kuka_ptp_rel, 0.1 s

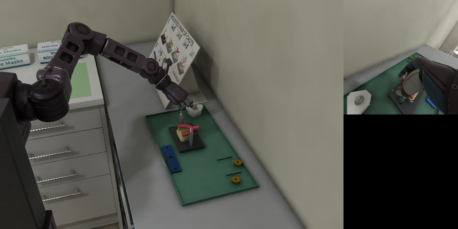R joints 101 5 120 95 34 19 -81, 358 -578 121, 26 -41 -87, -82 -57 2, 16, tips 12 19 105, 13 57 105, 5 36 62, -8 33 55, -18 32 50. Torso joints 708. Base. Camera -825 -430 903, 82 -6 -57, -9 -100 -3

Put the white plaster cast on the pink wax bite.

PTP_REL {A1 0.20, A2 1.09, A3 1.70, A4 -0.49, A5 -0.52, A6 -4.39, A7 -1.49}
GRIP(15.0)
SET_thumb({thumb_x 0.5, thumb_y -1.6, thumb_z 0.4})
SET_index({index_x -0.8, index_y 1.2, index_z 0.0})
